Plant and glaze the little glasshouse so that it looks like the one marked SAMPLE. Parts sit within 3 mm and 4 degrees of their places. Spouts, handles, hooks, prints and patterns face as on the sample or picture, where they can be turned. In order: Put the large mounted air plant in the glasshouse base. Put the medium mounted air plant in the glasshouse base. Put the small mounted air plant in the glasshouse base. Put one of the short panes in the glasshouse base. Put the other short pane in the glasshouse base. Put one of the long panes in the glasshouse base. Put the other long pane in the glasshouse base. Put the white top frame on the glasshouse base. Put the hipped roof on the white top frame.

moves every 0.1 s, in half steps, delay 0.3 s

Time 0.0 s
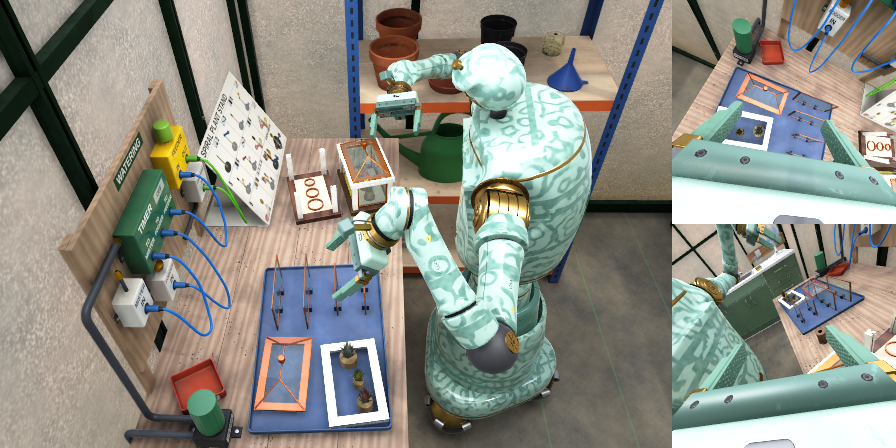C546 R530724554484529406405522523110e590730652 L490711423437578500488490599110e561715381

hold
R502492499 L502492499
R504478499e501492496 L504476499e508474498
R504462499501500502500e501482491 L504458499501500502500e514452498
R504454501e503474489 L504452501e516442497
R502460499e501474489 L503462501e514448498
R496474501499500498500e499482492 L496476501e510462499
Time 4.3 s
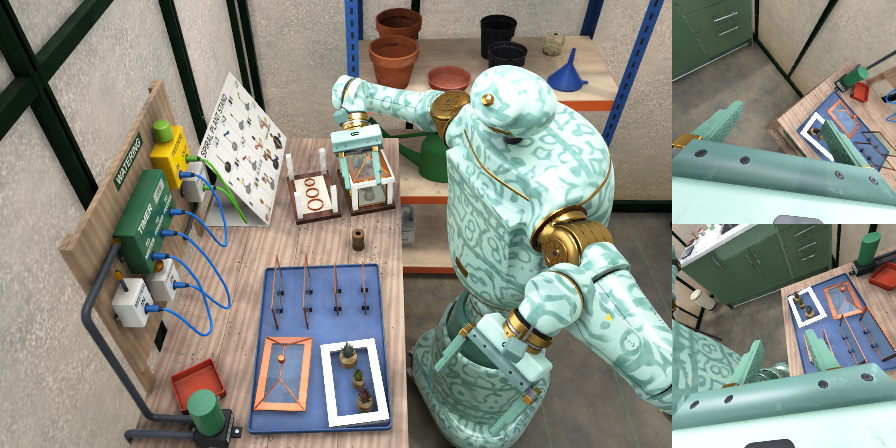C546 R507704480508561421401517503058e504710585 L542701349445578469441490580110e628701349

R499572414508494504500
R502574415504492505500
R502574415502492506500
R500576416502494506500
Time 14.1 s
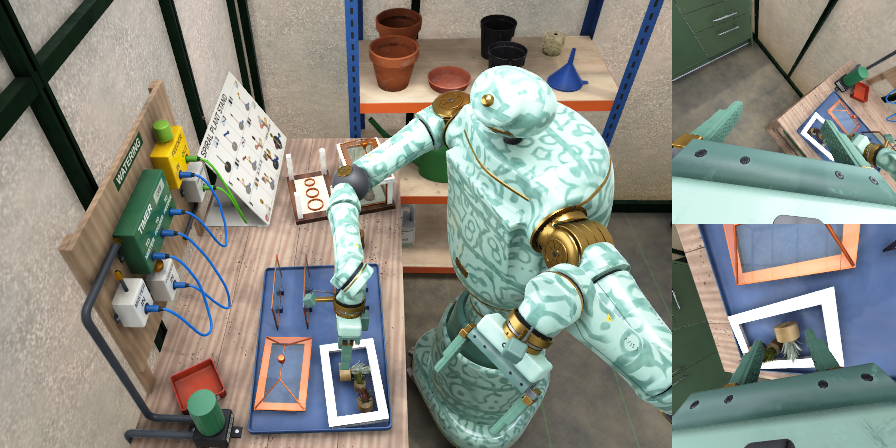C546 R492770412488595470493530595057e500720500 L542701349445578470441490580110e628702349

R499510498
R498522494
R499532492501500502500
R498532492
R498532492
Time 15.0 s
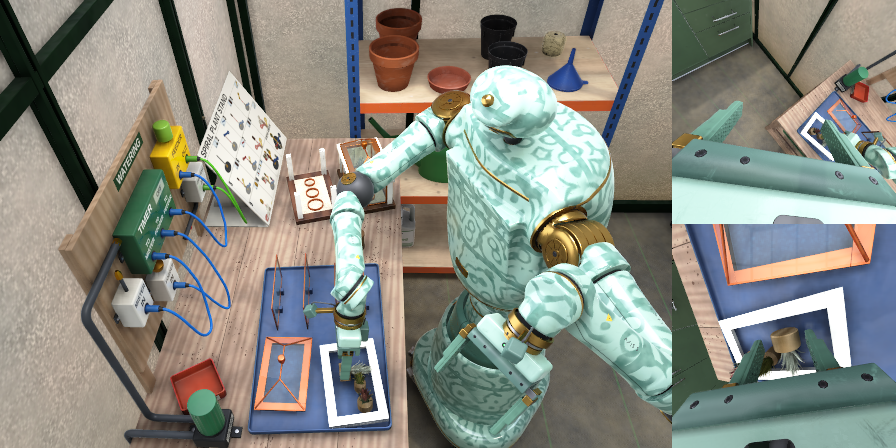C546 R491779410488595470493529595057e502723498 L542701349445578470441490580110e628702349

hold
hold
R500498500498500501497
R500498500498500501497
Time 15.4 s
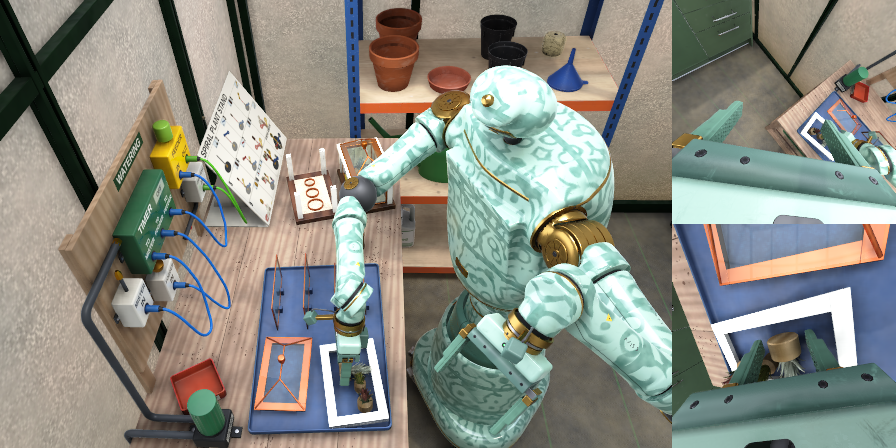C546 R491783409488595470493529595057e504726497 L542701349445578470441490580110e628702349

R501498502500500500497
hold
R500500500500500500497
hold
R502498499500500500497
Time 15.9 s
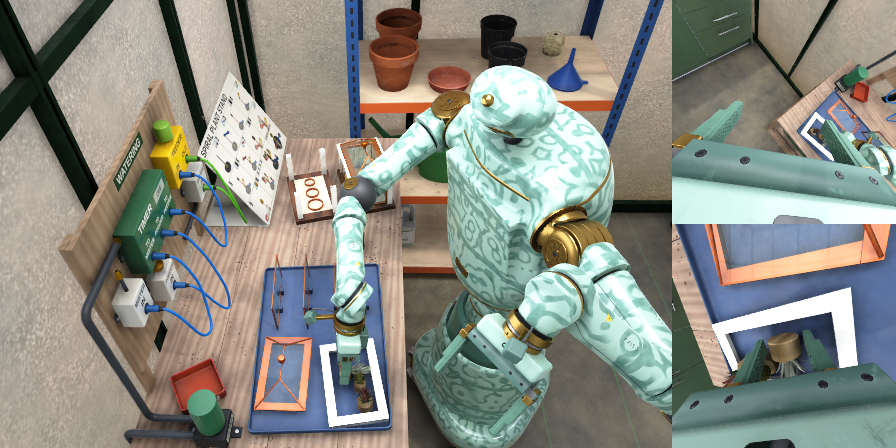C546 R491783409487594469493530595051e504726497 L542701349445578470441490580110e628702349

hold
R501498502500500500497
hold
R501500502500500500497
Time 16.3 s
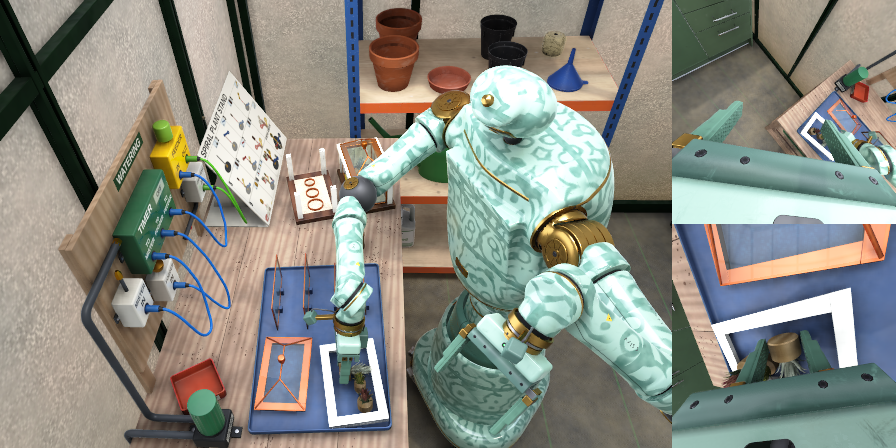C546 R491783409488594469493530595045e504726497 L542701349445578470441490580110e628702349

hold
R500500500500500500497
R500500500
R500500500500500500497
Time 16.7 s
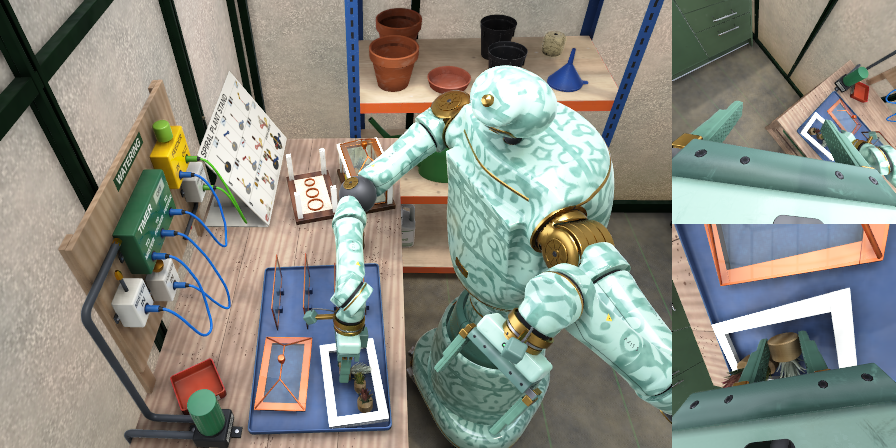C546 R491782409488594469493530595041e504726497 L542701349445578470441490580110e628702349

R500500500500500500497
R500500500500500500497
R500500500500500500497
R501500502500500500497
R501500502500500500497
R501498502500498500497
R500492506500494500497
R500484513500488500497
R501480515503478501497
R500482513504468501497
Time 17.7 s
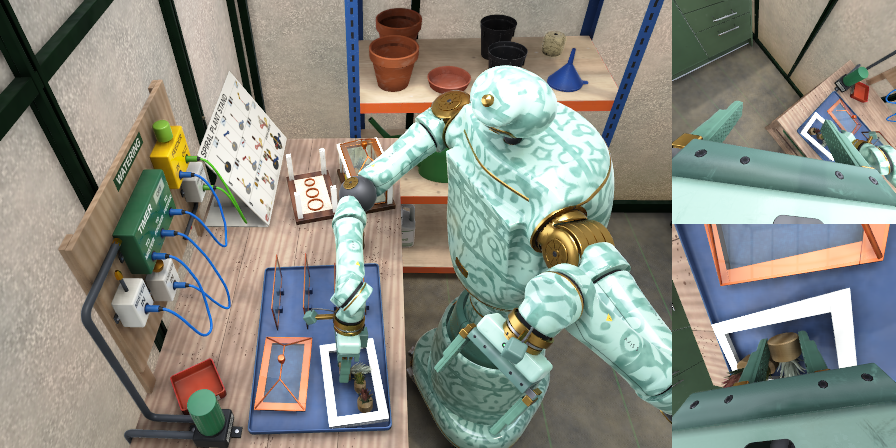C546 R491782409488594469493530595040e504726497 L542701349445578470441490580110e628702349

R501486510504464501497
R501488508504462501497
R502490506504462501497
R504492505505462503497
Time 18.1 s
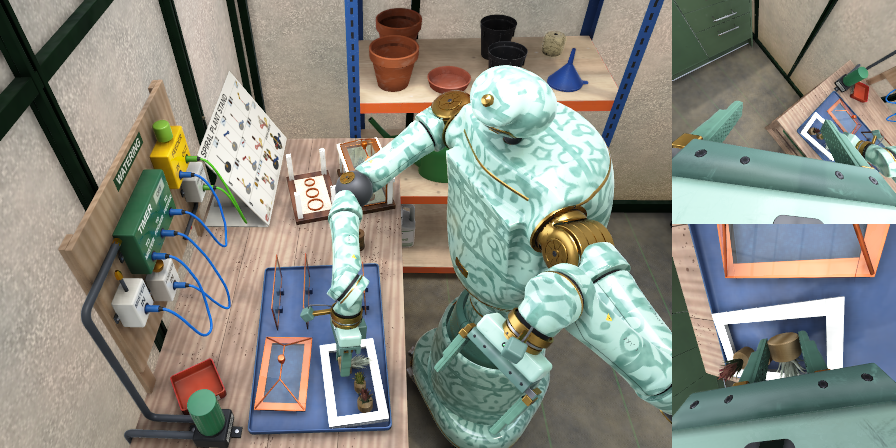C546 R491779411492595469478528593040e501724500 L542701349445578470441490580110e628702349

R503492503505462503500
R503494503505462503500
R503496503504464505500
R503498503504464505500
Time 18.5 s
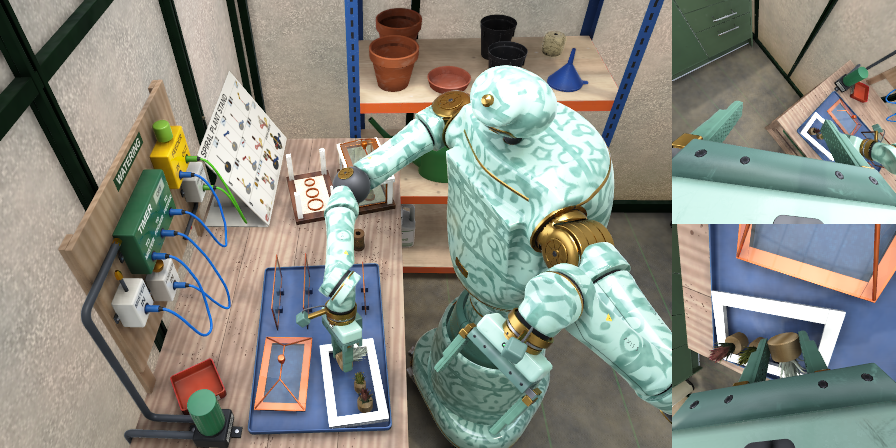C546 R491777413499596471453525585040e500720500 L542701349445578470441490580110e628702349

R504498501506462504500
R506498498506462506497
R506500498504462507500
R506502498504464507500
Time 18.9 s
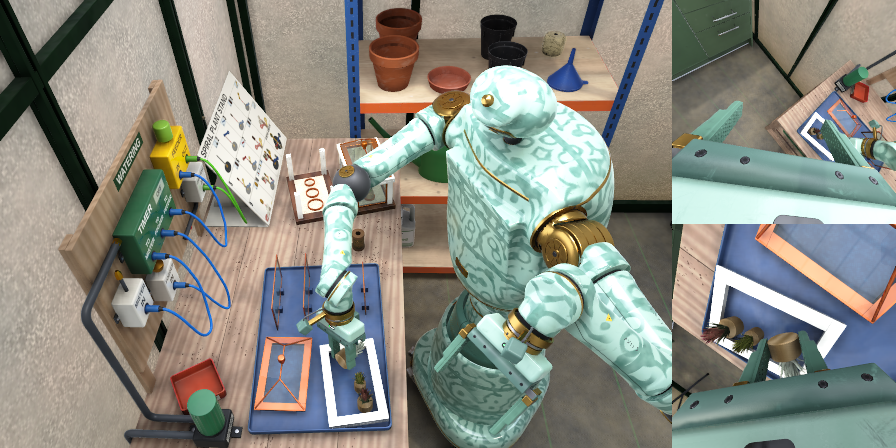C546 R492777413504597474431521569040e500718498 L542701349445578470441490580110e628702349

R504502499504464507497
R505502496502462508500
R507504496503462510497
R507508496503464510497
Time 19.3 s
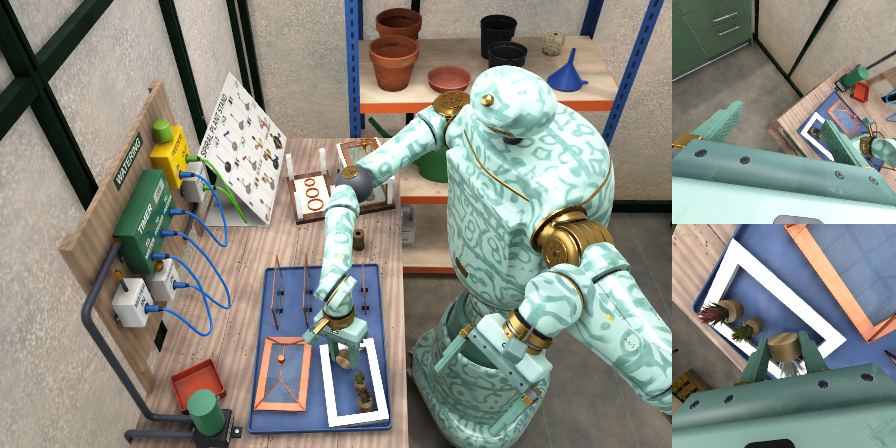C546 R493777413505598479414515548040e502715495 L542701349445578470441490580110e628702349

R506508494501464510500
R508510491501464510500
R506512492501470508497
R506512494500476506500
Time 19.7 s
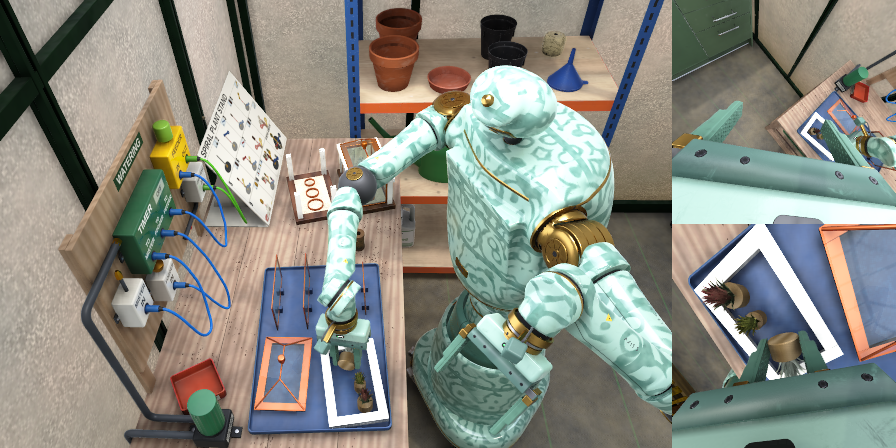C546 R494778412504598483403508524040e504714491 L542701349445578470441490580110e628702349

R505512496499482504500
R501510497499490504500
R500506500501496502500
hold
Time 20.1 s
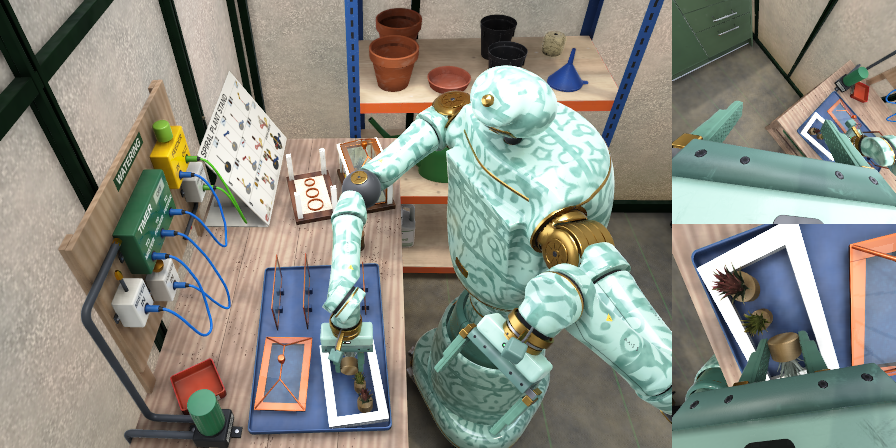C546 R495781410502599484400502501040e506714489 L542701349445578470441490580110e628702349

R500502500
hold
hold
hold
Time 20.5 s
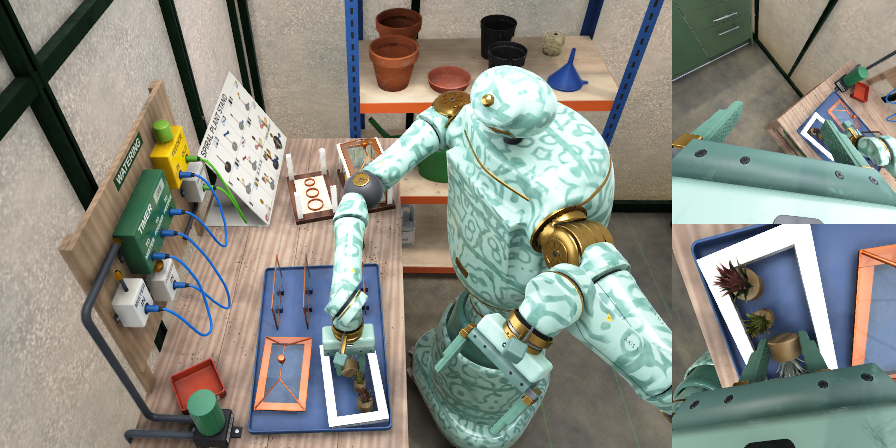C546 R495782410501599485400501496040e507715488 L542701349445578470441490580110e628702349

R500502500498500501510
hold
hold
hold
hold
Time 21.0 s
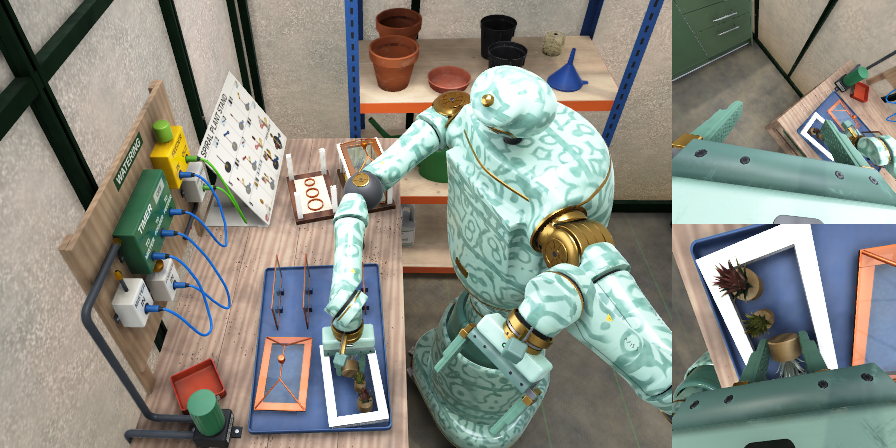C546 R495783410501599484400500496050e507715488 L542701349445578470441490580110e628702349

R501498502496500499500
R501498502489500499500
R501498504479500499500
R501500504472500499500e469532561
R502500506470500497500
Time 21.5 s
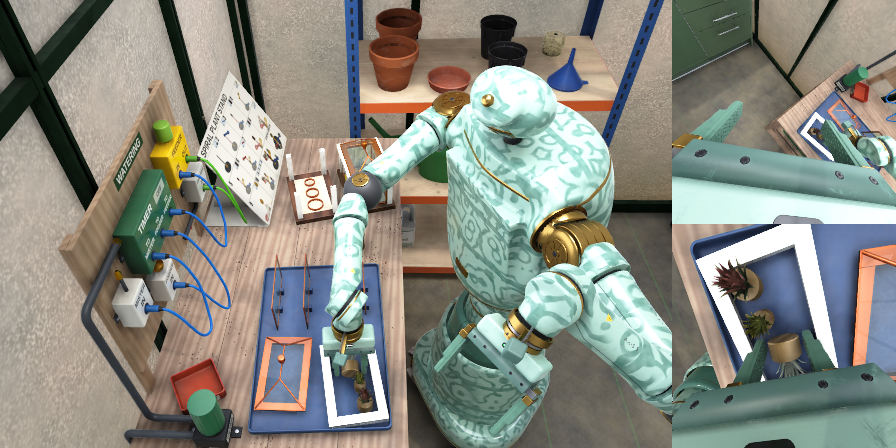C546 R495783410501599483400500496050e506715489 L542701349445578470441490580110e628702349

R501500504468500498500
R501500504468500498500
R501498504468500498500
R499498504466500499500
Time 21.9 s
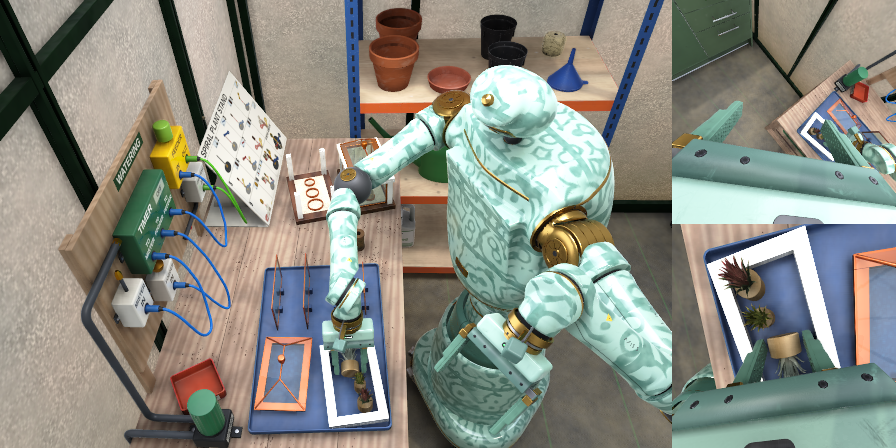C546 R495783410502594466400501496050e500721500 L542701349445578470442490580110e628702349

R499498504466500499500
R499498504468500500500
R499498504472500499500
R501498504477500499500
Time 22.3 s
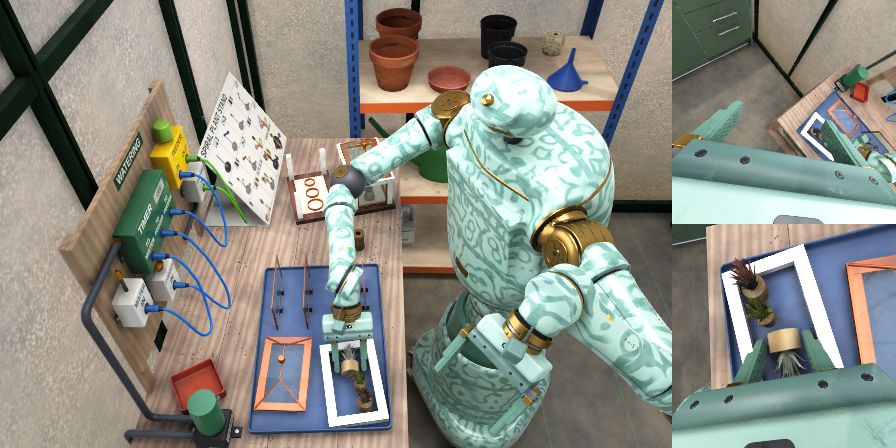C546 R495782411502583445400501496050e497729513 L542701349445578470442490580110e628702349

R501498502485500499500
R501500502492500501500
hold
hold
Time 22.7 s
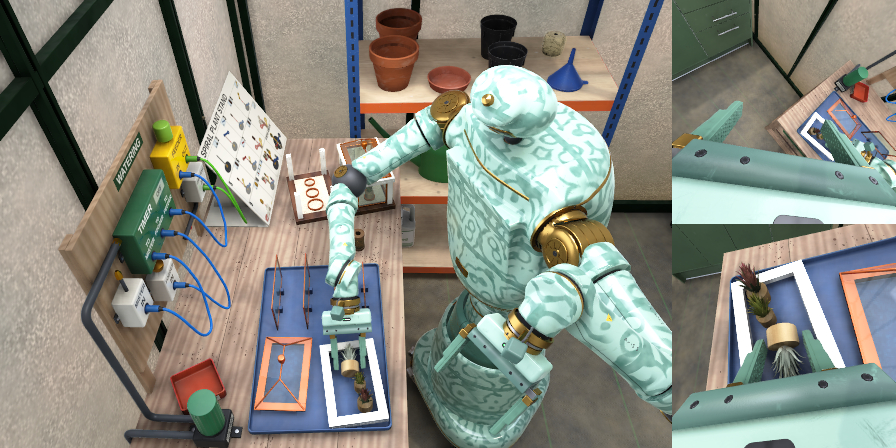C546 R495782412503570429400500496050e499737523 L542701349445578470441490580110e628702349

hold
R500498500500500500496
hold
hold
R502498499500500500496
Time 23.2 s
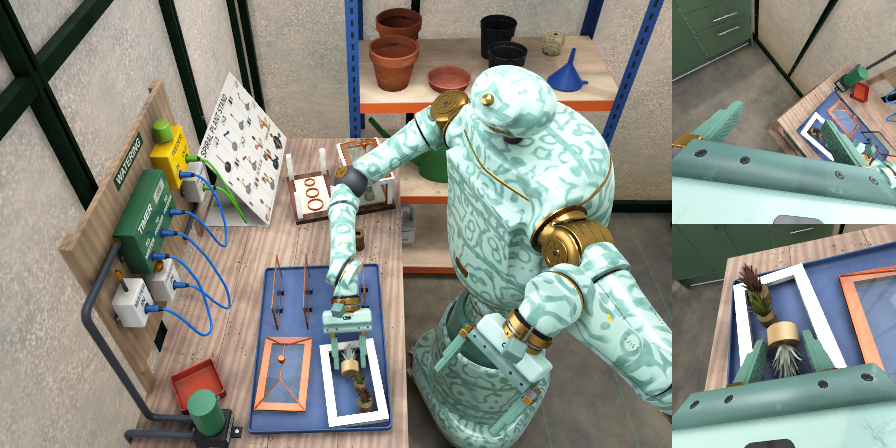C546 R495782412503568426400500496050e499739524 L542701349445578470441490580110e628702349

hold
R500500500500500500496
hold
R501500502500500500496
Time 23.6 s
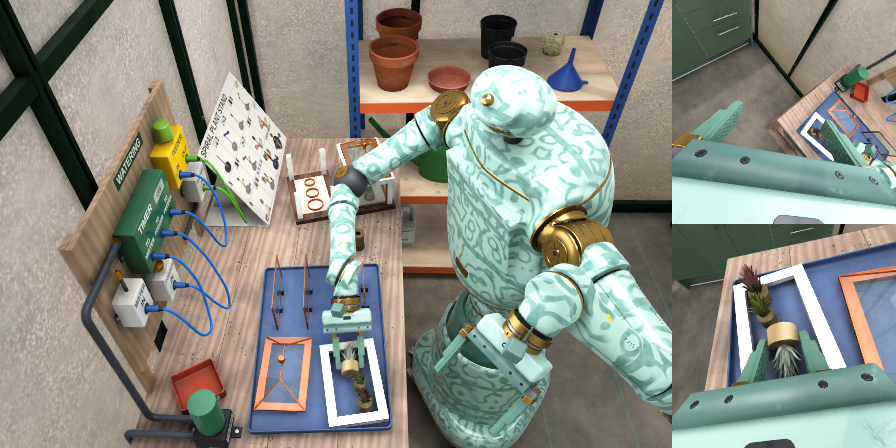C546 R495782412503568426400500497042e499739524 L542701349445578470441490580110e628702349

hold
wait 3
R500480500
R501460502
R496440512504510501500
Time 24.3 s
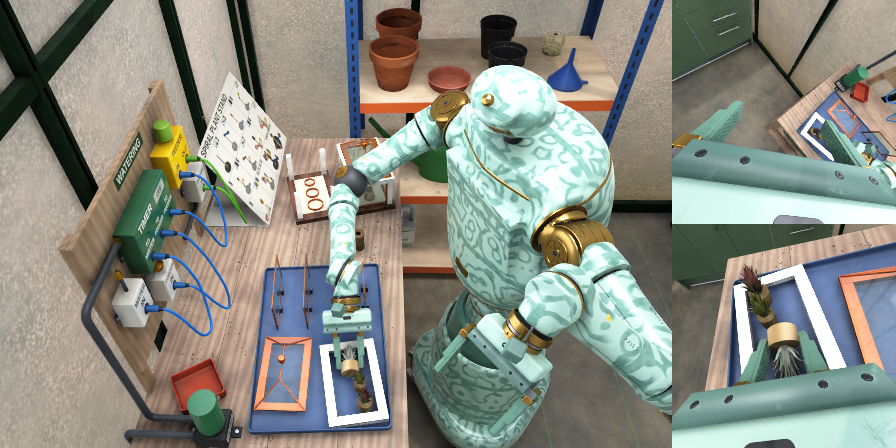C546 R495782412503568426400500496040e499739524 L542701349445578470441490580110e628702349

R494436525510518499500
R490440535516526499500
R490448539518530498500
R489452544518532498500
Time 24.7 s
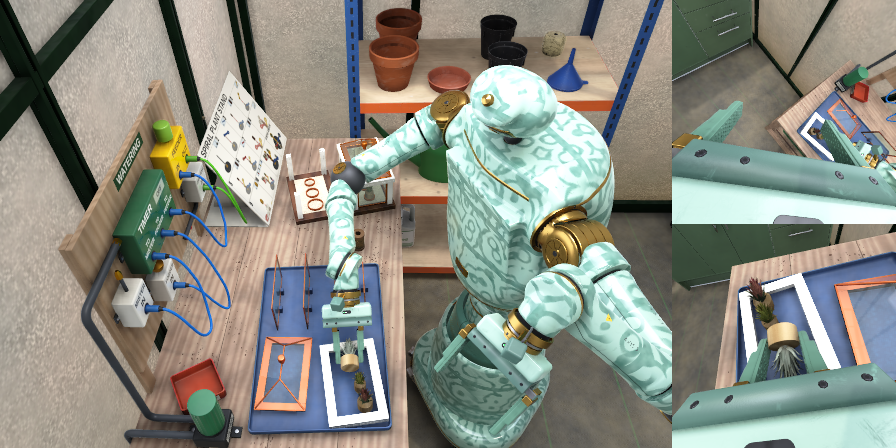C546 R494775413501569427400500499040e497735525 L542701349445578470441490580110e628702349

R492456545518532496500
R492458545519532494500
R490458545519532494500
R490458547518534492500
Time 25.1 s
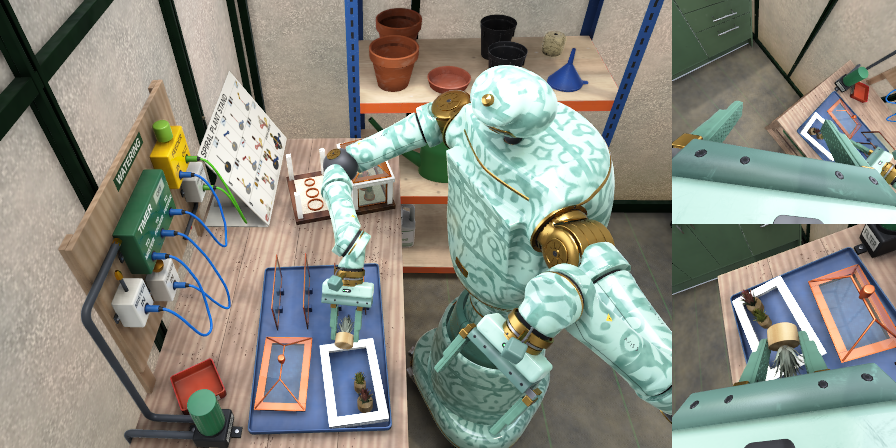C546 R492763421488576437402500519040e493726527 L542701349445578470441490580110e628702349

R491462549520534491500
R492466551518534490500
R492466553518534490500
R493468557517534488500
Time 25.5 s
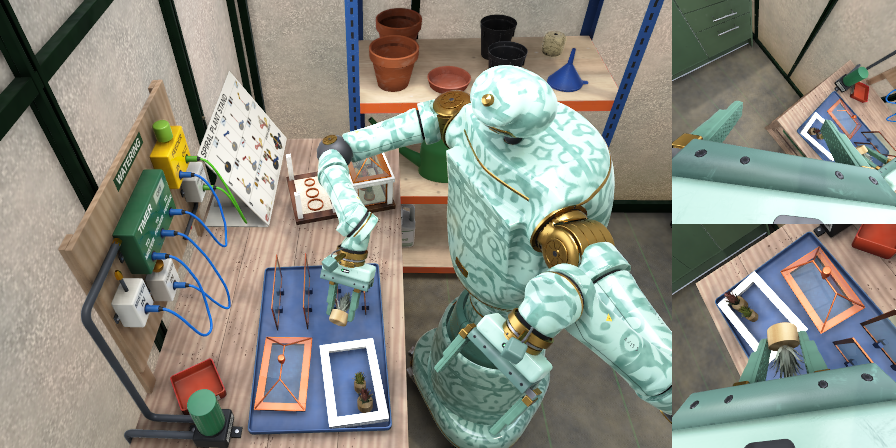C546 R490754431478584451409501542040e490716528 L542701349445578470441490580110e628702349

R493472561517534486500
R491476564515534487500
R492478566514532485500
R493480568512534486500
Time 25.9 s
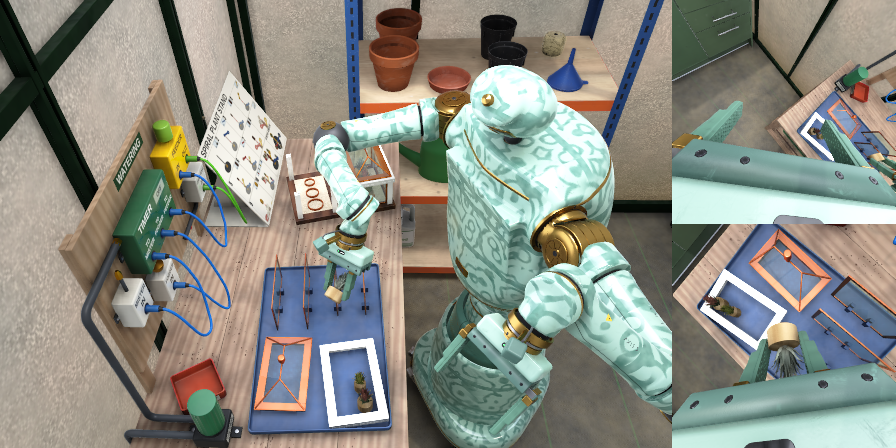C546 R489748441475591468422501563040e488706529 L542701349445578470441490580110e628702349

R493484570511534484500
R493488574511534484500
R491490576511532482500
R492492578509534482500
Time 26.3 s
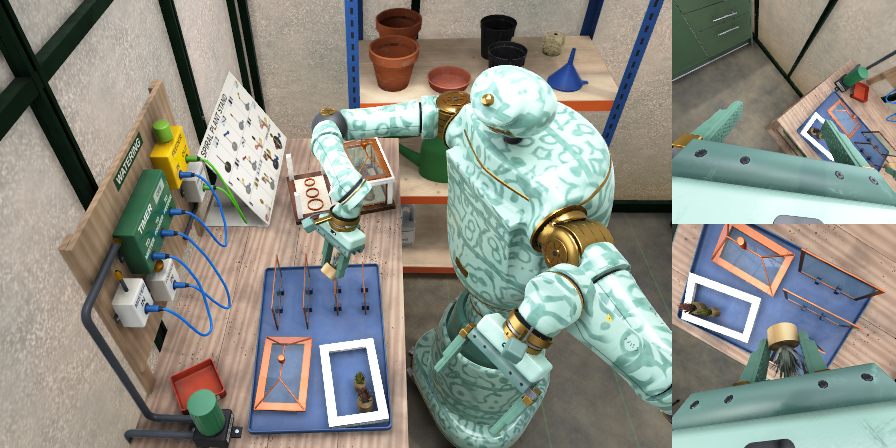C546 R487743455478596482440501580040e487701535 L542701349445578470441490580110e628702349

R493494580507534483500
R493498582507534483500
R492500585506532481500
R491502583504532480500
